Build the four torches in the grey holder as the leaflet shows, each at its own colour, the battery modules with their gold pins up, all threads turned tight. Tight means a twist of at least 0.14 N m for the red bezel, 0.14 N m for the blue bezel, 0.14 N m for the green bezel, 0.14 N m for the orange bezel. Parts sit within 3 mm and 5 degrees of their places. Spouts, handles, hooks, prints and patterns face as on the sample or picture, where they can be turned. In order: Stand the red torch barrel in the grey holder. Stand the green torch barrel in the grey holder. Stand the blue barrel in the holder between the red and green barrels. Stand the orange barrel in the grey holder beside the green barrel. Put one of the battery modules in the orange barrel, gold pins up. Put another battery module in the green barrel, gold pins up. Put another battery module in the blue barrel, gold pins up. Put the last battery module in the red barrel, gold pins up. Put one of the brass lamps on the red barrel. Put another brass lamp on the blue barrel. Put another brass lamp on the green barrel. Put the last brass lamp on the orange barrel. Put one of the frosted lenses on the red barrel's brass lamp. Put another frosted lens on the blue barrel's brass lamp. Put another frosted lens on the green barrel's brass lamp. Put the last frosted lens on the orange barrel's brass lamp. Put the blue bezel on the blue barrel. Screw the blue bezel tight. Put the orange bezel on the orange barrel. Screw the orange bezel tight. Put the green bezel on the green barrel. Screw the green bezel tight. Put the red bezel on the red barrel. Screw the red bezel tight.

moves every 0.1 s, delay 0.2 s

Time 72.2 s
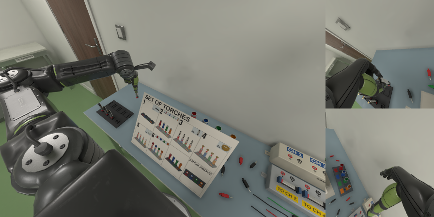C547 R596522302500600500514500599096t515488623i521606624m504606625r487607622l472604602e614525226 L467596377499600499506499400004t515467624i516440625m507455563r490458556l478458551e398553320 E538547

Re500500500 L551489480500534500500e517493516
L552496473500532500500e519492516
L551501469500529499500
L550506466500528500500
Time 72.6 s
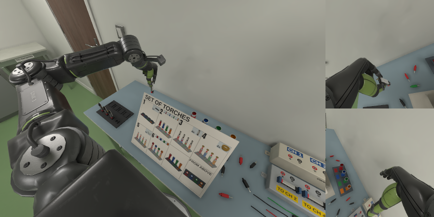C547 R596522302500600500514500599096t515488623i521606624m504606625r487607622l472604602e614525226 L489588374499600499455499411004t515467624i516440625m507455563r490458556l478458551e406551328 E538547

L549508465500527500500
L549509466500526499500
L550510467500526499500e536499519
L550510468500527500500e539497518
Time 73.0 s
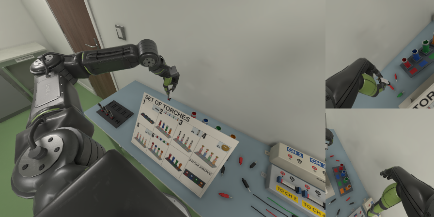C547 R596522302500600500514500599096t515488623i521606624m504606625r487607622l472604602e613525226 L511590360498600500422498438004t515467624i516440625m507455563r490458556l478458551e416549335 E538547

L551511469500528500500
L552510471500528500500
L552509472500529499500
L552510472500530499500
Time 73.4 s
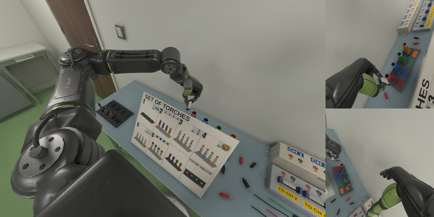C547 R596521302500600500514500599096t515488623i521606624m504606625r487607622l472604602e613524226 L533594346498600500403498475004t515467624i516440625m507455563r490458556l478458551e434548343 E538547

L552510472500530499500
L552510472500530500500e563509500
L552511473500530500500
L549512474501529499500
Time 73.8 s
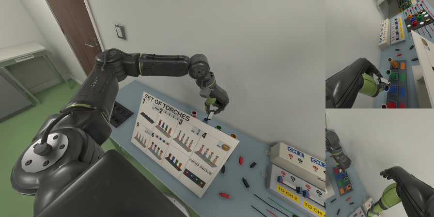C547 R596521302500600500514500599096t515488623i521606624m504606625r487607622l472604602e613524226 L556599334498600501402498520004t515467624i516440625m507455563r490458556l478458551e458551347 E538547

L543513476501527499500
L529512483500519499500
L515512490500510499500
L505507497501504499500
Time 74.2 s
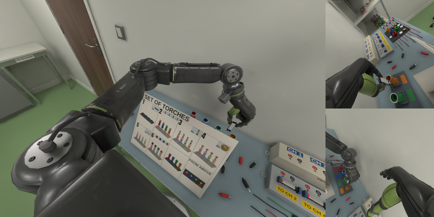C547 R596522302500600500514500599096t515488623i521606624m504606625r487607622l472604602e612524226 L577605323498600501420498559004t515467624i516440625m507455563r490458556l478458551e485558342 E538547

hold
hold
hold
hold
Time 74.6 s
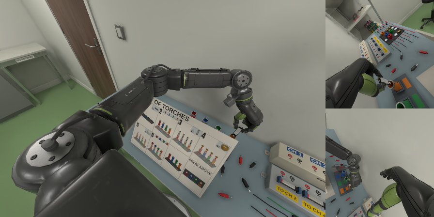C547 R596522302500600500514500599096t515488623i521606624m504606625r487607622l472604602e613524226 L582608321499600502426498567004t515467624i516440625m507455563r490458556l478458551e491561339 E538547

hold
L498499500
hold
hold
hold
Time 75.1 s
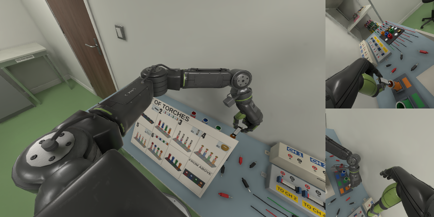C547 R596522302500600500514500599096t515488623i521606624m504606625r487607622l472604602e613524226 L581608321499600502426498567004t515467624i516440625m507455563r490458556l478458551e491561339 E538547

L498503499
L498506499499501500500
L498507499
L499505499500500500500
hold
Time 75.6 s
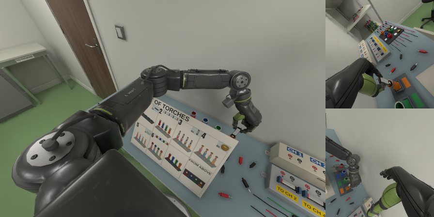C547 R596522302500600500514500599096t515488623i521606624m504606625r487607622l472604602e613524226 L581610321499600501426499567004t515467624i516440625m507455563r490458556l478458551e491562339 E538547

hold
hold
L498497500
L498493500e501495500
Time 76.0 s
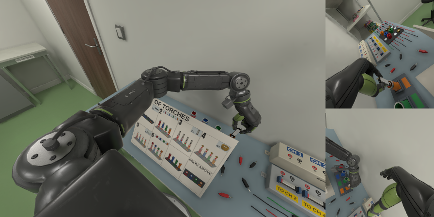C547 R596522302500600500514500599096t515488623i521606624m504606625r487607622l472604602e613524226 L582611321499600501426499567004t515467624i516440625m507455563r490458556l478458551e491562339 E538547

Le501494500
L499497499
hold
L499498499
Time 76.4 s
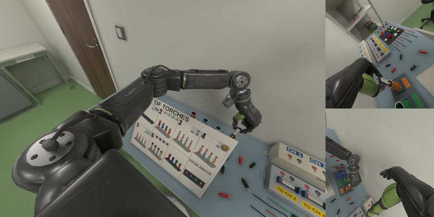C547 R596522302500600500514500599096t515488623i521606624m504606625r487607622l472604602e613525226 L581610321499600501426499567004t515467624i516440625m507455563r490458556l478458551e491561339 E538547

hold
L499498500499500498500
L499498500498500496500
hold
hold
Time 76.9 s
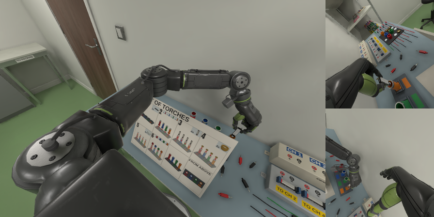C547 R596522302500600500514500599096t515488623i521606624m504606625r487607622l472604602e613525226 L581610321500600501426500567004t515467624i516440625m507455563r490458556l478458551e490561340 E538547

hold
hold
L498503499
L498507499
hold
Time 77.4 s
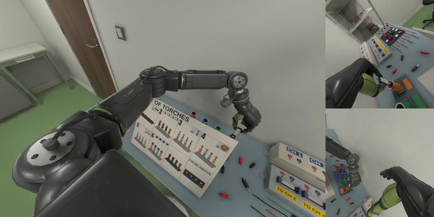C547 R596522302500600500514500599096t515488623i521606624m504606625r487607622l472604602e613525226 L581610321503600499426502567004t515467624i516440625m507455563r490458556l478458551e489562340 E538547

L499501500
hold
hold
L499502499
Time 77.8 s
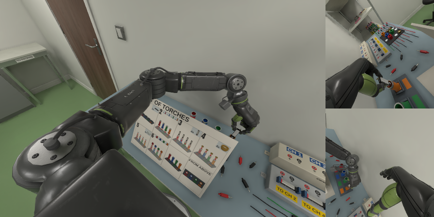C547 R596522302500600500514500599096t515488623i521606624m504606625r487607622l472604602e613525226 L581612321503600499426502567004t515467624i516440625m507455563r490458556l478458551e489564340 E538547

L499506499
L498513499
L498518499
L499519500
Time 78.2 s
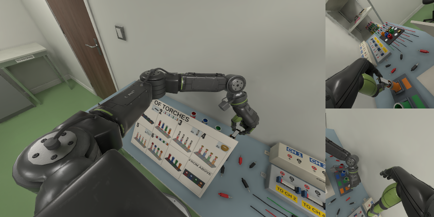C547 R596522302500600500514500599096t515488623i521606624m504606625r487607622l472604602e613525226 L581614321503600499426502567004t515467624i516440625m507455563r490458556l478458551e489565340 E538547

L499515500
L499508500
L498502499
hold
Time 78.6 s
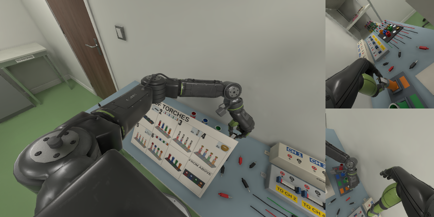C547 R596522302500600500514500599096t515488623i521606624m504606625r487607622l472604602e613525226 L581622321503600499426502567004t515467624i516440625m507455563r490458556l478458551e489569339 E538547

Lt501486495r500499500
Lt501489497i502511497
Lt500496499i500504499
Lt500501500i500499500r500501500
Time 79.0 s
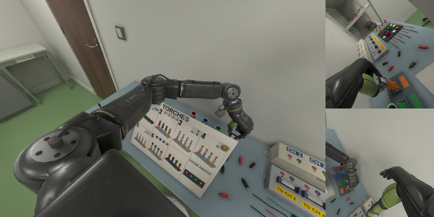C547 R596522302500600500514500599096t515488623i521606624m504606625r487607622l472604602e613525226 L581622321503600499426502567004t515467624i516440625m507455563r490458556l478458551e489570339 E538547

Lt500503500i500497500
L499497500500499500500t500503500
L496489501500497500500
L491480504500494500500i499498500m500500502r500501502l500501501
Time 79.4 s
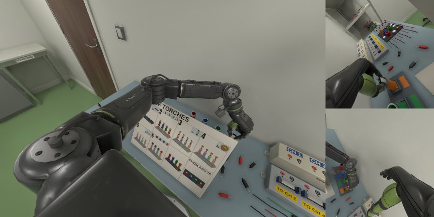C547 R596522302500600500514500599096t515488623i521606624m504606625r487607622l472604602e613525226 L581622321503600499426502567007t515469624i516438625m507455563r490458556l478458551e489570339 E538547

L477475513500484500500t500502500m500499504r500501506l501502505e469479515
L463476521500474500500i500498500m500501504r500501505l500501504e453477518
L455480526500468500500i500499500m500502507l501502504e443479515
L451484527500465500500m500501506r500500502l501502503e441479510
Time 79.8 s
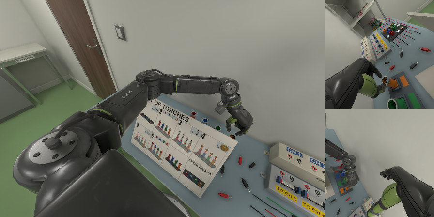C547 R596522302500600500514500599096t515488623i521606624m504606625r487607622l472604602e612525226 L577615324502600500418502557011t515471624i515435625m507455565r490459559l478459553e482564343 E538547

L450486526499465501500m499500505r500500502l501501504
L450482525499465500500r500500502l500500502
L450479524499466500500m500500502r500500502l500500501
L451477523499467501500r500500502l500500501
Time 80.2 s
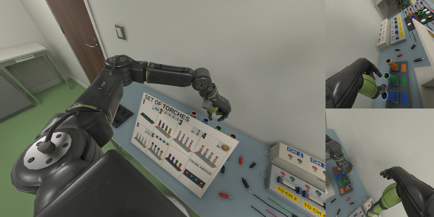C547 R596522302500600500514500599096t515488623i521606624m504606625r487607622l472604602e613524226 L557608336502600501401502510012t515472624i515434625m506456572r490460563l479461558e457554347 E538547

L450473522500469501500m500500501r500500502
L450471521500471501500
L450471520499473501500e464490486
L450472520499475501500e466491484
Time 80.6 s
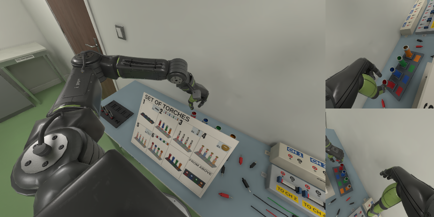C547 R596522302500600500514500599096t515488623i521606624m504606625r487607622l472604602e613524226 L535598347502600502408502461012t515472624i515434625m506457574r490460565l479461559e435550344 E538547

L448473520500476501500e467495482
L447477518499476501500e469499481
L446477519499477501500
L445481519499477501500
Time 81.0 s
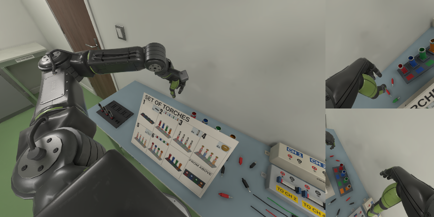C547 R596522302500600500514500599096t515488623i521606624m504606625r487607622l472604602e613525226 L512586356501600502430502429012t515472624i515434625m506457574r490460566l479461560e418548336 E538547

L444486518499475501500
L443492517500474501500
L444505513500471501500
L446517508499468501500
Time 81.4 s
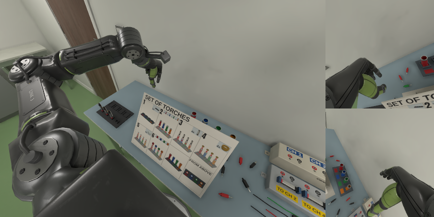C547 R596522302500600500514500599096t515488623i521606624m504606625r487607622l472604602e614525226 L488579365501600501461501408012t515472624i515434625m506457574r490460566l479461560e405549326 E538547

L452530502499468501500
L456539498500468501500
L458542496500470501500
L457541496500472501500e489506483
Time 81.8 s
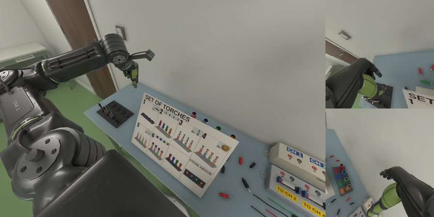C547 R596522302500600500514500599096t515488623i521606624m504606625r487607622l472604602e614525226 L465586370500600500506500400012t515472624i515434625m506457574r490460566l479461560e396553317 E538547

Re499501502 L454538498500474500500e489506482
L451534500500476500500e489503481
L449531502500478500500e491502482
L449532503500479500500
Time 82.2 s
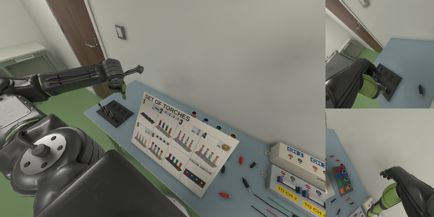C547 R596522302500600500514500599096t515488623i521606624m504606625r487607622l472604602e613524226 L445604369500600500548500412012t515472624i515434625m506457574r490460566l479461560e390554309 E538547

L455531503500482500500
L461533503500485501500
L475528502501491501500
L489521500
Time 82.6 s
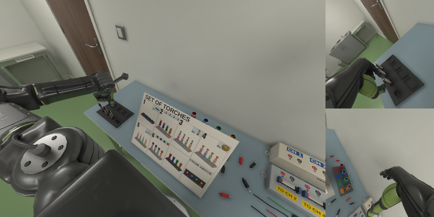C547 R596522303500600500514500599096t515488623i521606624m504606625r487607622l472604602e614525226 L423619371500600500573499432012t515472624i515434625m506457574r490460566l479461560e387555302 E538547

L498510499500499500500
hold
hold
L500498498
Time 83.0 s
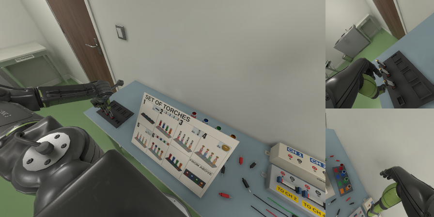C547 R596522302500600500514500599096t515488623i521606624m504606625r487607622l472604602e614525226 L416629372500600500579500438012t515472624i515434625m506457574r490460566l479461560e387555303 E538547

hold
hold
hold
L501499498
hold
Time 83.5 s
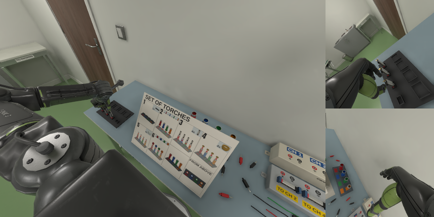C547 R596522302500600500514500599096t515488623i521606624m504606625r487607622l472604602e614525226 L416629372500600500579500438012t515472624i515434625m506457574r490460566l479461560e387555303 E538547

hold
L501498499
hold
L501503499
L502512500
L502517501500499500500
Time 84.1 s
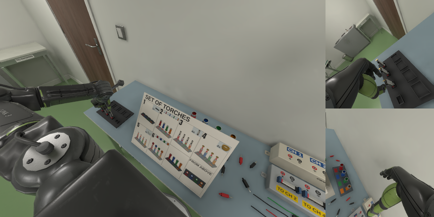C547 R596522302500600500514500599096t515488623i521606624m504606625r487607622l472604602e614525226 L417629372500600500579500438012t515472624i515434625m506457574r490460566l479461560e387555303 E538547

L501516500
L500511499
hold
hold
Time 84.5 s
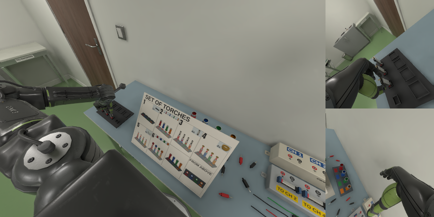C547 R596522303500600500514500599096t515488623i521606624m504606625r487607622l472604602e614525226 L417636372500600499579500439012t515472624i515434625m506457574r490460566l479461560e389555307 E538547

hold
Lt500497501i500505500
hold
Lt500496500i500506500
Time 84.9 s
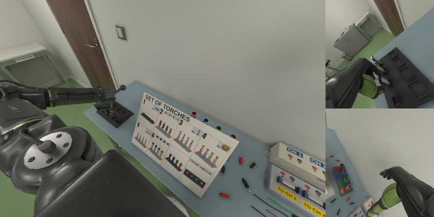C547 R596522302500600500514500599096t515488623i521606624m504606625r487607622l472604602e614525226 L417637372500600500579500439012t515472624i515434625m506457574r490460566l479461560e389555307 E538547

Lt500494500i501506500
Li500502500
Lt501495498i501506498
Lt501489496i502512495m500500497r500500497l500499498
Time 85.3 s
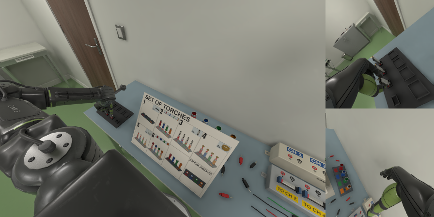C547 R596522302500600500514500599096t515488623i521606624m504606625r487607622l472604602e614525226 L417637372500600500579500439006t515469625i515439626m506457574r490460566l479461560e389555307 E538547

Lt502485494i503517493l501500497
L501494498t502484495m500500497r500500497l501500497
L501489498i503515495m500500497r500500497l501499497
L500484499m500500497l500500498
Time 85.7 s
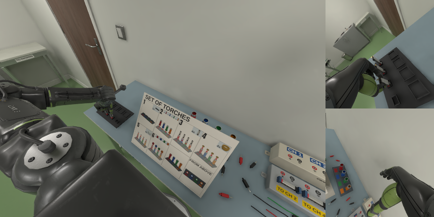C547 R596522302500600500514500599096t515488623i521606624m504606625r487607622l472604602e614525226 L417637372500600500579500439004t515468624i516441625m506456572r491460564l479461558e389555307 E538547

L500482499m500500497r499500497l500500498
L500488498m500500497r499500497l500500498
hold
Lm500500497r500499498l500499498
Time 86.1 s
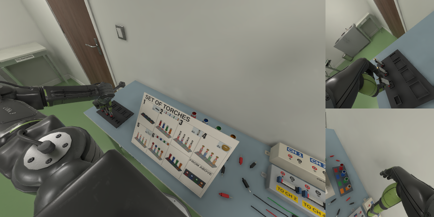C547 R596522302500600500514500599096t515488623i521606624m504606625r487607622l472604602e614525226 L417631372500600500579500439004t515468624i517441625m506456568r490460560l479461555e388554305 E538547

hold
L501497499t502484495m500500497r500499498
L505489499500503500500m500499498r500499499l500499499
L511479500500508500500
L525472502500516500500e499503497
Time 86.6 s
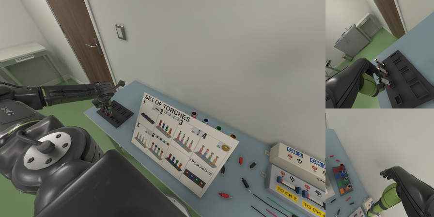C547 R596522303500600500514500599096t515488623i521606624m504606625r487607622l472604602e614525226 L418630372500600499579500439004t515468624i517441625m506456564r490459557l478459552e388554305 E538547

L540468504500525500500r500498499e501504502
L550468505500531500500
L553470507500533500500
L553471509500533500500
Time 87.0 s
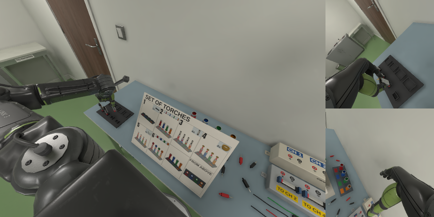C547 R596522302500600500514500599096t515488623i521606624m504606625r487607622l472604602e614525226 L428619374500600500563500422004t515468624i517441626m506455563r490458556l478459551e388555304 E538547

L553470510500532500500
L553469510500532500500
L553470510500533500500
L554472506500534500500t503484495
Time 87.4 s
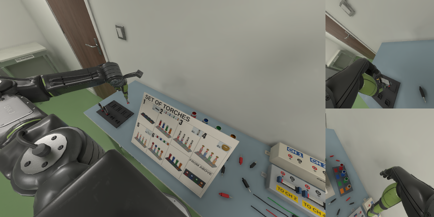C547 R596522303500600500514500599096t515488623i521606624m504606625r487607622l472604602e614525226 L451607378499600499517500402004t515468624i517441626m506455563r490457556l478459551e391554311 E538547

L553474501500534500500
L550480493501535500500
L547486485501535499500
L547492477500535499500
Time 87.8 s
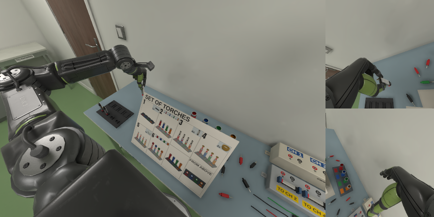C547 R596522302500600500514500599096t515488623i521606624m504606625r487607622l472604602e614525226 L475595381498600499467499406004t516468624i517441626m506455563r490457556l478459551e400552321 E538547

L547497472500535500500e518494515
L548503468500535500500e521493517
L549506466500533500500e525494519
L550509465500531500500
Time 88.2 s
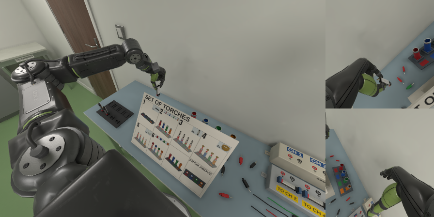C547 R596522302500600500514500599096t515488623i521606624m504606625r487607622l472604602e614525226 L496592372498600501423499436004t516468624i517441626m506455563r490457556l478459551e407551329 E538547

L551509466500529500500
L552510468500527499500
L552511470500526499500
L553511471500526500500e553503519
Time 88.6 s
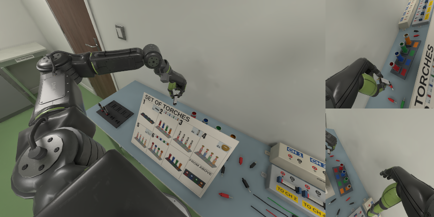C547 R596522302500600500514500599096t515488623i521606624m504606625r487607622l472604602e613525226 L518595357498600502402499480004t516468624i517441626m506455563r490457556l478459551e421549338 E538547

L554510472501526500500e558504516
Re501499500 L554509474501526499500e560506511
L554509474500526499500e563510507
L551510476500525499500e563512501
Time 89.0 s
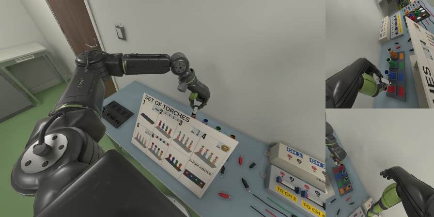C547 R596523302500600500514500599096t515488623i521606624m504606625r487607622l472604602e614525226 L541601345499600502402499520004t516468624i517441626m506455563r490457556l478459551e443551346 E538547

L547510479501523499500t504484495
L532510485501516499500
L518510491500510499500
L506508497
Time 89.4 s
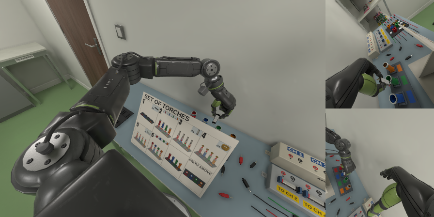C547 R596521302500600500514500599096t515488623i521606624m504606625r487607622l472604602e612524226 L564604335501600502416499555004t516468624i517441626m506455563r490457556l478459551e470554346 E538547

hold
hold
hold
Lt500484495i501515494
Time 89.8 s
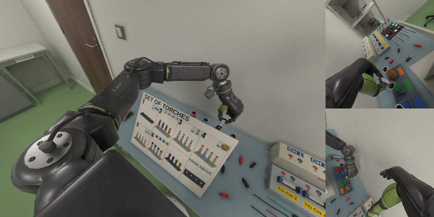C547 R596521302500600500514500599096t515488623i521606624m504606625r487607622l472604602e612524226 L569608332501600502422500562004t518468624i517441626m506455563r490457556l478459551e476557345 E538547

hold
hold
L499499500
hold
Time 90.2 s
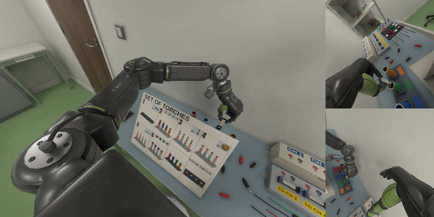C547 R596521302500600500514500599096t515488623i521606624m504606625r487607622l472604602e613524226 L569608333502600502422500562004t517468624i516441625m506455563r490457556l478459551e476557345 E538547

hold
hold
L498499499501506500500
L498499499501511501500
L499499499500511501500
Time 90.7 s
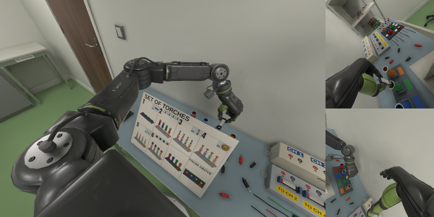C547 R596521302500600500514500599096t515488623i521606624m504606625r487607622l472604602e613524226 L569608333502600502422500563004t517468624i516441625m506455563r490457556l478459551e476557345 E538547

L499500499500510500500
L499499499501506500500
hold
Lt500484495
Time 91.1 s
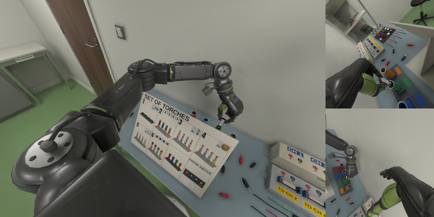C547 R596521302500600500514500599096t515488623i521606624m504606625r487607622l472604602e612524226 L568608333501600502433499574004t517468624i516441625m506455563r490457556l478459551e479558344 E538547

hold
L499500500
L499504500
L499509500499499500500
